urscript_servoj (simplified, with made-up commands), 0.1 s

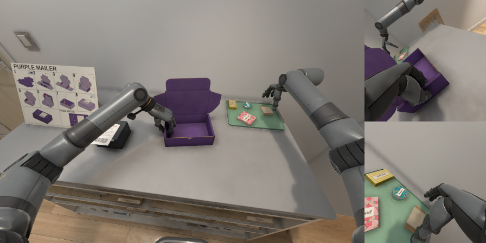R joints 54 50 -34 54 59 -58 4, 759 -434 929, 1 -1 -100, 100 2 1, 96, tips 17 -10 123, 29 103 124, 6 104 125, -18 104 121. L joints 40 46 -33 103 86 -78 -41, 551 103 900, 0 0 -100, -3 100 0, 4, tips 17 -36 124, 24 -57 125, 6 -57 124, -13 -56 121. Torso joints 628. Base. Camera 131 4 1385, 70 4 -71, 5 -100 0
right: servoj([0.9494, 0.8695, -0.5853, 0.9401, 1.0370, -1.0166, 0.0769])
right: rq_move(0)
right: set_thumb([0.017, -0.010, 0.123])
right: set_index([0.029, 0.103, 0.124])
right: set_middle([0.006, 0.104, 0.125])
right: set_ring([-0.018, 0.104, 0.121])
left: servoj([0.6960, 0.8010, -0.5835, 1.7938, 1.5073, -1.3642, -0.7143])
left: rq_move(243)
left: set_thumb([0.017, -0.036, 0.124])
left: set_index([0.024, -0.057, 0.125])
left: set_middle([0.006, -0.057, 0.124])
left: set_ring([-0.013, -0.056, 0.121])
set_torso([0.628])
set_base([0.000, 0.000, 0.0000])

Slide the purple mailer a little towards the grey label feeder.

right: set_index([0.028, 0.103, 0.125])
left: servoj([0.7086, 0.7969, -0.5825, 1.7740, 1.5366, -1.3918, -0.7692])
left: rq_move(255)
left: set_thumb([0.019, -0.055, 0.117])
left: set_index([0.023, -0.047, 0.121])
left: set_middle([0.006, -0.053, 0.122])
left: set_ring([-0.013, -0.053, 0.120])
set_base([0.000, 0.000, 0.0005])
